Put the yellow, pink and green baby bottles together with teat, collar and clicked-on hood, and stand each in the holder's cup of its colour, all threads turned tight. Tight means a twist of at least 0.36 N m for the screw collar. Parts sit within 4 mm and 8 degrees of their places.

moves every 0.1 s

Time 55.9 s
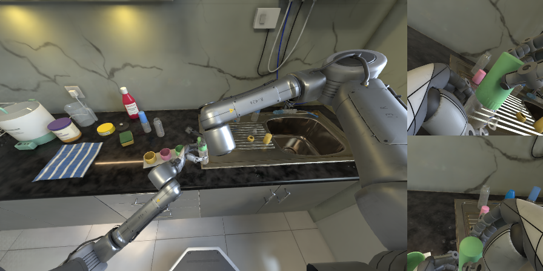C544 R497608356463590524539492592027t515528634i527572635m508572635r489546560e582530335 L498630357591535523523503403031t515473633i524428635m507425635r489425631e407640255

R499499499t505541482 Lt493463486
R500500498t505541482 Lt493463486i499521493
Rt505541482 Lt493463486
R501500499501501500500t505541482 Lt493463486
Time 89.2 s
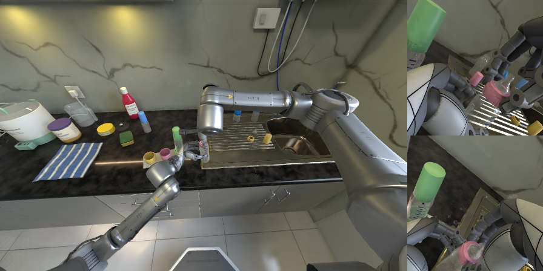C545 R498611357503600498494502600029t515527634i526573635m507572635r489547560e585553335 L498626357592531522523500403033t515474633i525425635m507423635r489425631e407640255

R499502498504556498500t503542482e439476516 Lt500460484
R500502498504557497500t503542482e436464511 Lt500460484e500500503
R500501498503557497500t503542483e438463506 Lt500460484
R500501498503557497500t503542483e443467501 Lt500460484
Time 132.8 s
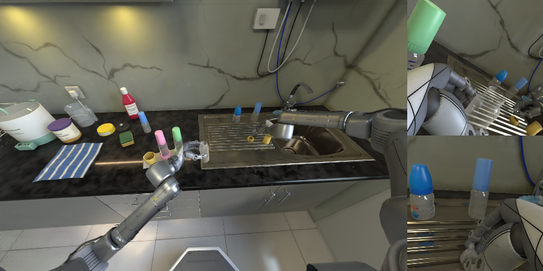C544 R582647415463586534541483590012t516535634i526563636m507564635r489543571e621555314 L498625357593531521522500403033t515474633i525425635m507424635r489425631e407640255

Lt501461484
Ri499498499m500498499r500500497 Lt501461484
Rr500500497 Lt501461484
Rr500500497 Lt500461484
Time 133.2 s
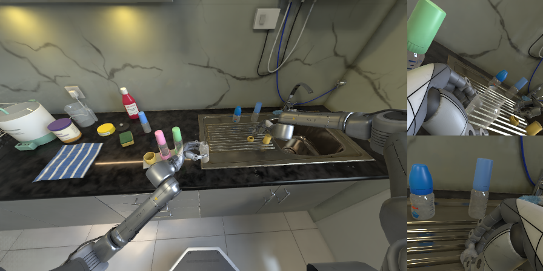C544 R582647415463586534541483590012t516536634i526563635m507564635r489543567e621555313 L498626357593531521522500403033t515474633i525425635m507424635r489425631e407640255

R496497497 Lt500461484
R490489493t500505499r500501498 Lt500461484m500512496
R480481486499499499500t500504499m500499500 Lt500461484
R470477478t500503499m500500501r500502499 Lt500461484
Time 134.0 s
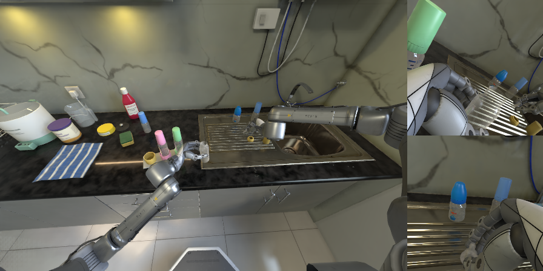C545 R562634400464588531539484590011t516536634i526564636m507563635r489545564e624549311 L498626357593531521522500403033t515474633i525425635m507424635r489425631e407640254

R457476470498499499500t500506499r500500499e490486510 Lt500461484
R457476470498498499500t500506498 Lt500461484m500512496
R457475470498498498500t500506498 Lt500461484r499507498
R457475470498499498500t500506498 Lt500461484
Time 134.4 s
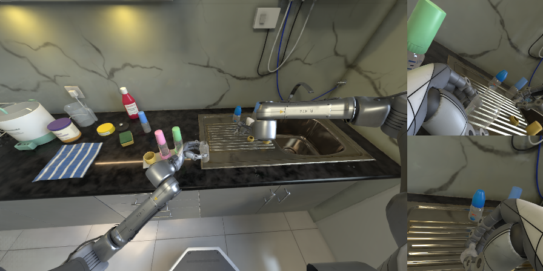C545 R544624388466589529538485591011t516537634i525564636m507563635r489545563e620543314 L498625357593531521522500403033t515474633i525425635m507424635r489425631e407640255

R457474471498499498500t500505498i499495498 Lt500461484
R457474471497498498500t500505498 Lt500461484
R457475471t499505499 Lt500461484
R457475471498499498500t499506499i500496499 Lt500461484
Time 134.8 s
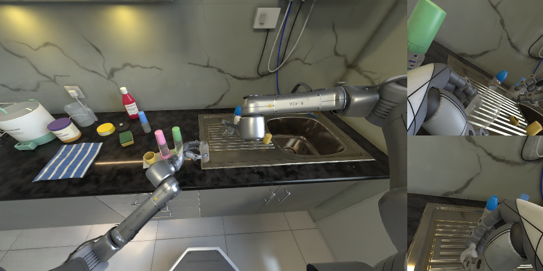C545 R525612375468591526536487592011t516536634i525563635m507563635r489545563e612538321 L498625357593531521522500403033t515474633i525425635m507424635r488425631e407640255

R456477471498499498500t499506498e467487521 Lt500461484
R455478470498499498500t499506498e461487522 Lt500461484
R456481471498499499500t499506498i499496499e460490520 Lt500461484
R460485473498499499500t499506499 Lt500461484
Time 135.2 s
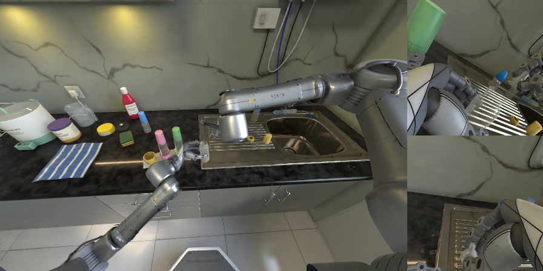C545 R507603363470592523534488593011t516536634i526563636m507563635r489545563e597533329 L498625357593531521522500403033t515474633i525425635m507424635r488425631e408640255

R467491477499499499500t499506499 Lt500461484
R476497483t499506499 Lt500461484
R486502489t499505499m500499500 Lt500461484
Rt499504499i499497499r500500501 Lt499461484
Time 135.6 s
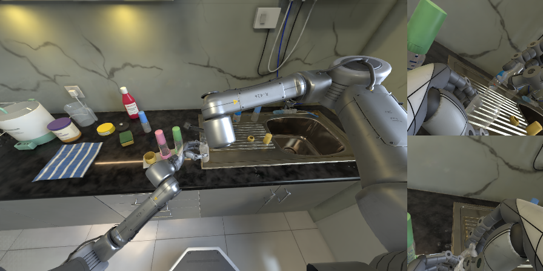C545 R498603357470593522534488593011t516536634i526563636m507563635r489545563e586533334 L498625357593531521522500403033t515474633i525425635m507424635r488425631e408640255

Rt499504499 Lt499461484
R501499499t499504498 Lt499461484r501506499
Rt499504498r500500501 Lt499461484
Rt499504499 Lt499461484
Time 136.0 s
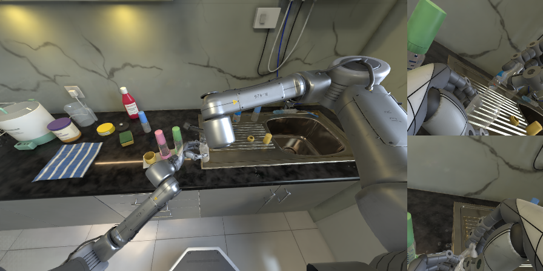C545 R498603357470593522534488593011t516536634i526563636m507563635r489545564e585533334 L498625357593531521522500403033t515474633i525425635m507424635r489425632e407640255

Rt499505499 Lt499461484r500507498
R501499499t499505499 Lt499461484
Rt499505499 Lt499461484
R501500499t499505499 Lt499461484
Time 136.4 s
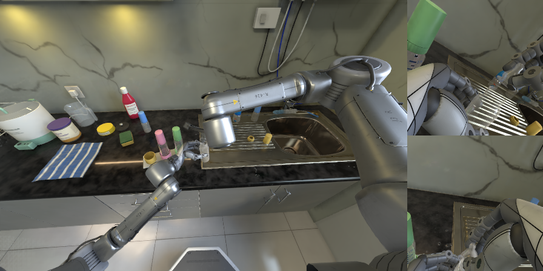C545 R498602357470593522534488593011t516536634i526563636m507563635r489545564e586533334 L498625357593531521522500403033t515474633i525425635m507424635r489425631e407640255

Rt499505499 Lt499461484
Rt499505499 Lt499461484
R500500499t499505498 Lt499461484
R501505498502500500500t499505498 Lt499461484
R501510496504500499500t499505498 Lt499461484
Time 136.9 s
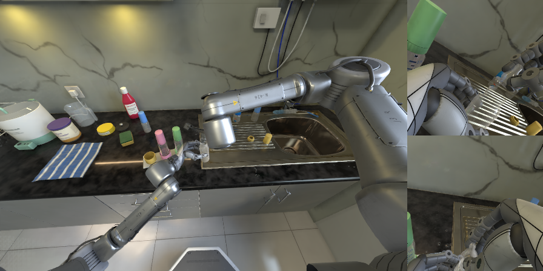C545 R499604357470593523534488593011t516536634i526563636m507563635r489545565e586534334 L498625357593531521522500403033t515474633i525425635m507424635r489425631e407640255

R501510497504500499500t499504499 Lt499461484
R500508498t499504499 Lt499461484
R500506498t499504499 Lt499461484
R501504498t499505499 Lt499461484
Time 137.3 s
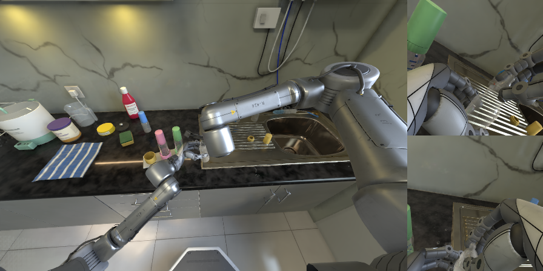C545 R499607356471592526533484593012t516536634i526563636m507563635r489545565e584537335 L498625357593531521522500403033t515474633i525426635m507424635r489425631e407640255

Rt499505499 Lt499461484
Rt499506499 Lt499461484
R500501499t499506498i499496498m500498499 Lt499460484
Rt499506498r500500499 Lt499460484
Rt499504499i499497499 Lt499460484
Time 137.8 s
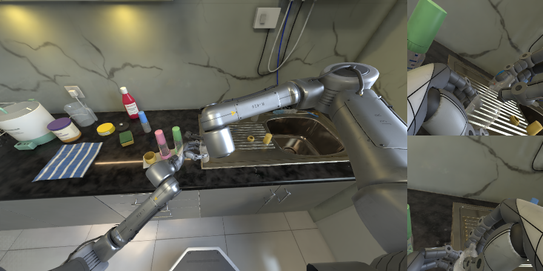C545 R499608356471592527533484593011t516536634i526564635m507563635r489545564e584537335 L498625357593531521522500403033t515474633i525426635m507424635r489425631e407640255

Rt500502500i500499500m500499500 Lt499461484
R500500498t500500501i500500501m500500501r500500501 Lt499461484
Rt500499500i500501500m500501500r500500501 Lt499461484
R500499498i500501500m500502500 Lt499460484
Rt500498500i500501500 Lt499461484
R501498499t499497500i500503500m500504500 Lt499461484
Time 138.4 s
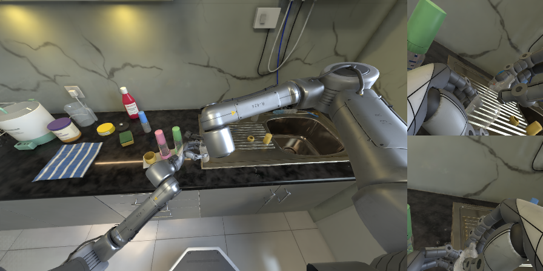C545 R499607356471592526533484593015t516535634i526566636m507565635r489545565e584537335 L498625357593531521522500403033t515474633i525426635m507424635r489425631e407640255

R508496502t499494500i500508500m500509501r500499502 Lt499461484
R517493506499500500500t499491500i500513499m500511500r500499504 Lt499461484
R529496513498502498500t498489500i500512500m500511500r500499505 Lt499461484
R538502519497504497500t498489500i500510500m500510500r500499504 Lt499461484
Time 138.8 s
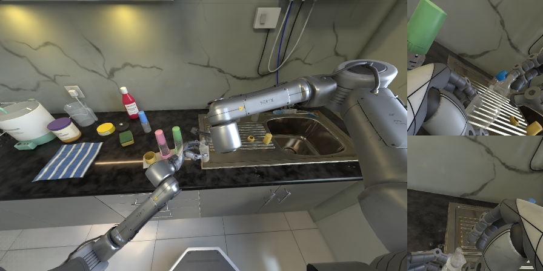C545 R506606359472593525534485593035t514526634i526577635m507576635r489544568e591534332 L498625357593531521522500403033t515474633i525426635m507424635r489425631e407640255

R543509523496506495500t498489500i500509500m500510500r500499503 Lt499461484
R545513526495506494500t499491500i500508500m500509500 Lt499461484
R544517528494507494500 Lt498461484
R544518528493507495500 Lt498461484
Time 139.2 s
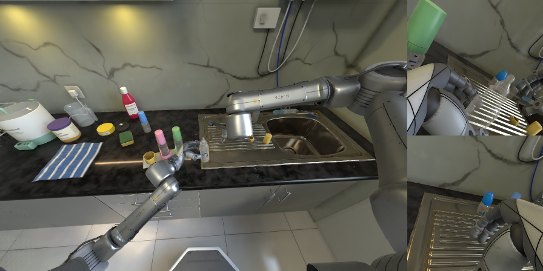C545 R524612370481596520541489590056t513515634i526587636m507587635r490543571e603534326 L498625357593531521522500403033t515474633i525426635m507424635r489425631e407640255

R543519528493507495500 Lt498461484
R542520528494507494500 Lt498461484
R541521529494507494500 Lt498461484
R542521529494507495500 Lt498461484
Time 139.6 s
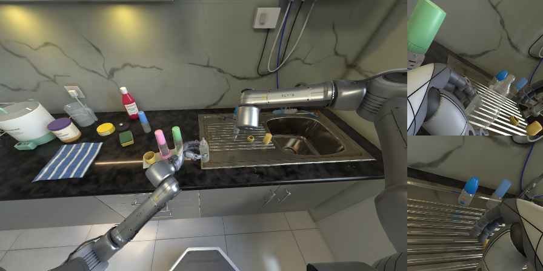C545 R542621382491599511550495587058t513514634i526588636m507588635r490543571e608537324 L498625357593531521522500403033t515474633i525426635m507424635r489425631e407640255

R543520528494507495500 Lt498461484
R543519527494507495500 Lt498461484
R542518525495506496500 Lt498461484
R539517522496505496500 Lt498461484
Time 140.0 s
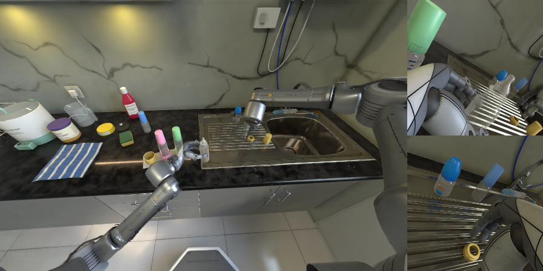C545 R561630394497600502557500582058t512514634i526588636m507588635r490543571e610541323 L498625357593531521522500403033t515474633i525426635m507424635r489425631e407640255

R531515516497503497500 Lt498461484
R519513509499502499500 Lt498461484
R509508503 Lt498461484
Lt498461484
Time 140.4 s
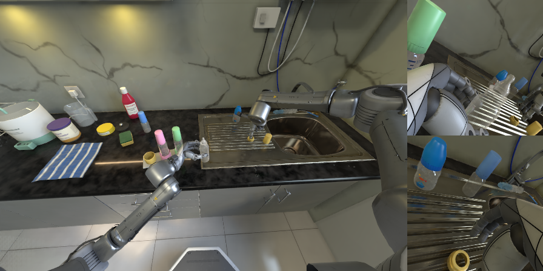C545 R571636398500600499560501580058t512514634i526588636m507588635r490543571e610545322 L498625357593531521522500403033t515474633i525426635m507424635r489425631e407640254

Lt498461484
Lt498461484
Lt498461484
Lt498461484
Lt498461484
R498498499 Lt498461484
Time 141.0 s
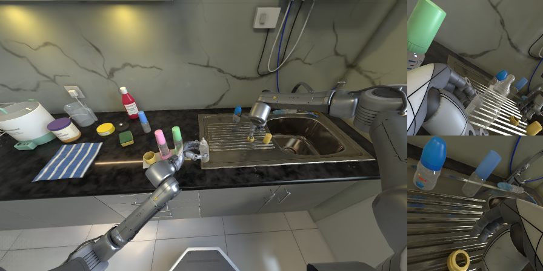C545 R571636398500600500560500580058t512514634i526588636m507588635r490543571e610545322 L498625357593531521522500403033t515474633i525426635m507424635r489425631e407640255

Lt498461484
Lt498461484
Lt498461484
Lt498461484
R500505498t501505500i500496500m500496500 Lt498461484
R501515498t501507500i500495500m500495500 Lt498461484
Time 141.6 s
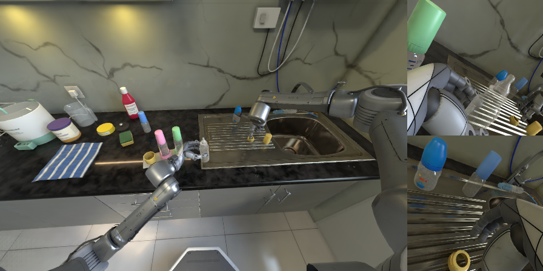C545 R570636398500600500560500580057t513514634i526587636m507587635r490543571e610545323 L498625357593531521522500403033t515474633i525426635m507424635r489425631e407640255

R501521499i500495500m500495500 Lt498461484
R500520499t501505500i500495500m500495500 Lt498461485
R499516499t501504500i500495500m500495500 Lt498461485
R500511498t501504500i500494500m500495500 Lt498461484
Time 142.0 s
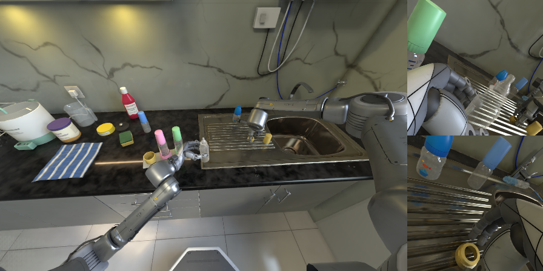C545 R571645398500600499560501580043t514522634i526580636m507581635r490543571e609550323 L498625357593531521522500403033t515474633i525426635m507424635r489425631e407640254

R500505499t501505500i500494500m500495500 Lt498461484
R499502499t501505500i500494500m500495500 Lt498461484
Rt501505500i500494500m500495500 Lt498461485
Rt500500499i500499500m500495500 Lt498461485
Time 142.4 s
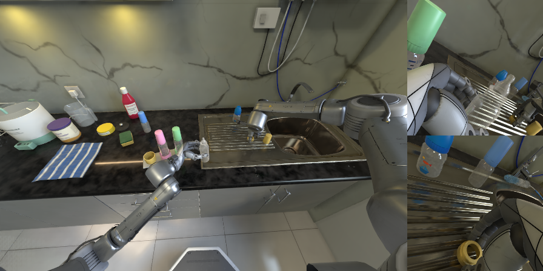C545 R571646399500600500560500580034t514525635i526575636m507575636r490543571e608551324 L498625357593531521522500403033t515474633i525426635m507424635r489425631e407640255

Rt501509498i499495499m500496499 Lt498461484
Rt503526493i498487497m499490496r500501498 Lt498461484
Rt505541485i497480494m499483493r500500497 Lt498461484
R496496497500499500500t505543482i497477492m499481491r500500497 Lt497461485
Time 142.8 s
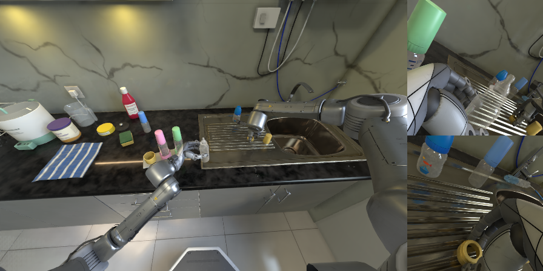C545 R571646399500600500560500580030t515528634i526575636m506573635r489544569e608551324 L498625357593531521522500403033t515474633i525426635m507424635r489425631e407640255

R491487493500498500500t505542481i497475491m499480491r500500497 Lt497461485
R481477488499493499500t504539484i497476492m500481492r500500497 Lt497461485
R470471482499487499500t503531489i497480494m500486495r500500497 Lt497461484
R462470478498480498500t503534487i497479493m500485494r500500497e499478500 Lt497461484
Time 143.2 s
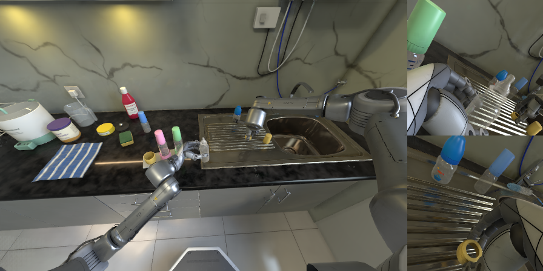C545 R563639394501600500552500585029t515528634i526575636m507573635r490544566e609546323 L498625357593531521522500403033t515474633i525426635m507424635r489425631e407640254

R458470476498474498500t504538484i497477493m499483493r500501497e497476501 Lt497461485
R457469476498471498500t505542482i496475492m500481492r500501497e499477499 Lt497461485
R458467476498471498500t504542482r500501497 Lt497461485
R458466476498471498500t504542481i496475491m500481492 Lt497461485
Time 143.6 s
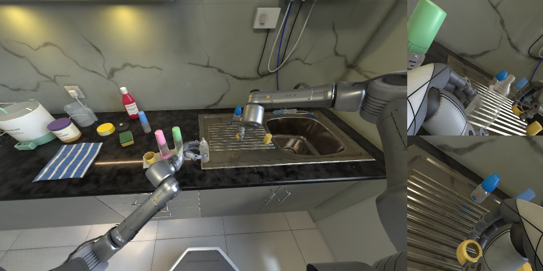C545 R546626385505600499515501599029t515529634i526575636m507573635r489545562e609536323 L498625357593531521522500403033t515474633i525426635m507424635r489425631e407640255

R459465476498471498500t504542481r500501498 Lt497461485
R459465476499470498500t504542481r499502499 Lt497461485
R458465476499470498500t504541482 Lt497461485
R457466476499470497500t504541482 Lt497461485
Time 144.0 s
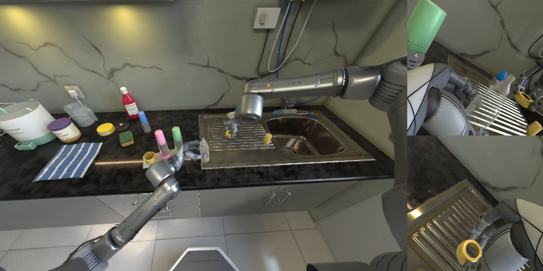C545 R529612375509600500473502596029t515529634i527574636m507573635r489546560e607527322 L498625357593531521522500403033t515474633i525426635m507424635r489425631e407640255

R457467476500471497500t504541481 Lt497461485m499512496
R457469475500471498500t504542481 Lt497461485
R456471474500470498500t504542481 Lt497461485
R457474475500474499500t504541482 Lt497461485
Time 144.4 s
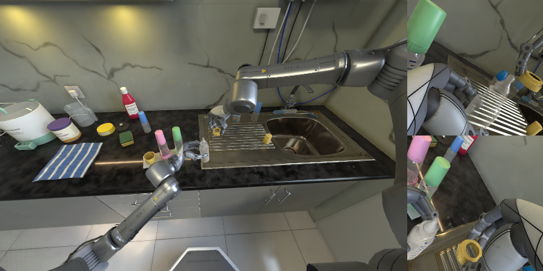C545 R512600365513599505435504576029t515529634i527574636m507573635r489547560e602520324 L498625357593531521522500403033t515474633i525426635m507424635r489425631e407640255

R459479476500481499500t504541482e479488508 Lt497461485
R467488480500488500500t504541482 Lt497461485
R477497486500493500500t504539484i496477492m499482493 Lt497461485
R487507492t502531489i496481494m499486495r500500499 Lt497461485
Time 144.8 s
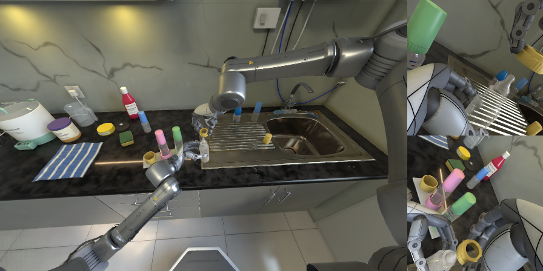C545 R498594357513599508421505562029t515529634i527574636m507573635r489547560e594517327 L498625357593531521522500403033t515474633i525426635m507424635r489425631e408640255

R496516496t502530489m500487495 Lt497461485
R501520498t502530489 Lt497461485
R502520498t502530489 Lt497461485
R501514498t502531489r500500501 Lt497461485
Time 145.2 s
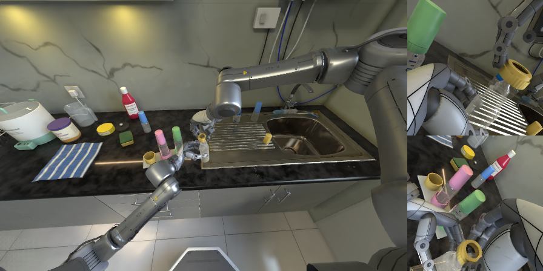C545 R497602357512599508421505561029t515528634i526574636m507573635r489547559e592521329 L498625357593531521522500403033t515474633i525426635m507424635r489425631e407640255

R500506498t502531489 Lt497461485
R500501499t502531489 Lt497461485
Rt502531489 Lt497461485
Rt502531489 Lt497461485
Rt502531489 Lt497461485
Rt502531489 Lt497461485r500506499
